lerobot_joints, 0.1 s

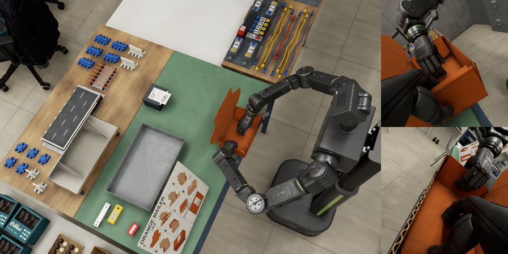R joints 45 30 -67 92 69 -54 -27, 473 -17 15, -1 1 -100, 23 97 1, 50, tips 13 8 104, 18 71 105, 4 70 105, -10 72 102, -23 73 92. L joints 45 41 -59 84 97 -65 -60, 485 129 37, -9 -10 -99, -6 99 -10, 11, tips 14 -30 103, 17 -52 105, 3 -54 105, -11 -56 102, -22 -57 92. Torso joints 785. Base. Camera 266 788 1853, 25 -34 -91, -90 -44 -8
{"right_j1.pos": 45.2, "right_j2.pos": 30.1, "right_j3.pos": -67.1, "right_j4.pos": 92.4, "right_j5.pos": 68.9, "right_j6.pos": -54.4, "right_j7.pos": -27.1, "right_grip.pos": 62, "right_thumb_x.pos": 13.0, "right_thumb_y.pos": 7.9, "right_thumb_z.pos": 104.5, "right_index_x.pos": 17.8, "right_index_y.pos": 71.4, "right_index_z.pos": 105.2, "right_middle_x.pos": 3.6, "right_middle_y.pos": 69.9, "right_middle_z.pos": 105.1, "right_ring_x.pos": -10.4, "right_ring_y.pos": 72.3, "right_ring_z.pos": 102.1, "right_little_x.pos": -23.2, "right_little_y.pos": 73.2, "right_little_z.pos": 92.3, "left_j1.pos": 45.1, "left_j2.pos": 40.7, "left_j3.pos": -58.5, "left_j4.pos": 84.3, "left_j5.pos": 97.2, "left_j6.pos": -65.4, "left_j7.pos": -60.0, "left_grip.pos": 14, "left_thumb_x.pos": 13.5, "left_thumb_y.pos": -29.6, "left_thumb_z.pos": 102.8, "left_index_x.pos": 17.3, "left_index_y.pos": -52.5, "left_index_z.pos": 105.4, "left_middle_x.pos": 3.4, "left_middle_y.pos": -54.4, "left_middle_z.pos": 105.1, "left_ring_x.pos": -10.6, "left_ring_y.pos": -56.1, "left_ring_z.pos": 101.7, "left_little_x.pos": -22.5, "left_little_y.pos": -56.9, "left_little_z.pos": 91.6, "t1.pos": 784.6, "forward.pos": 0.0, "left.pos": 0.0, "turn_left.pos": 0.0}

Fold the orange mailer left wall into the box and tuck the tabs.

{"right_j1.pos": 44.7, "right_j2.pos": 29.9, "right_j3.pos": -67.2, "right_j4.pos": 91.4, "right_j5.pos": 69.1, "right_j6.pos": -53.8, "right_j7.pos": -28.0, "right_grip.pos": 63, "right_thumb_x.pos": 12.9, "right_thumb_y.pos": 8.3, "right_thumb_z.pos": 104.7, "right_index_x.pos": 17.7, "right_index_y.pos": 71.3, "right_index_z.pos": 105.3, "right_middle_x.pos": 3.7, "right_middle_y.pos": 71.2, "right_middle_z.pos": 105.2, "right_ring_x.pos": -10.4, "right_ring_y.pos": 71.7, "right_ring_z.pos": 102.1, "right_little_x.pos": -23.5, "right_little_y.pos": 74.5, "right_little_z.pos": 91.8, "left_j1.pos": 44.0, "left_j2.pos": 40.7, "left_j3.pos": -56.9, "left_j4.pos": 83.2, "left_j5.pos": 100.2, "left_j6.pos": -65.5, "left_j7.pos": -62.8, "left_grip.pos": 0, "left_thumb_x.pos": 17.5, "left_thumb_y.pos": -62.6, "left_thumb_z.pos": 83.8, "left_index_x.pos": 16.3, "left_index_y.pos": -29.5, "left_index_z.pos": 95.4, "left_middle_x.pos": 3.4, "left_middle_y.pos": -42.4, "left_middle_z.pos": 100.1, "left_ring_x.pos": -9.7, "left_ring_y.pos": -52.2, "left_ring_z.pos": 100.8, "left_little_x.pos": -22.5, "left_little_y.pos": -54.9, "left_little_z.pos": 91.6, "t1.pos": 784.3, "forward.pos": 0.1, "left.pos": 0.0, "turn_left.pos": 0.0}
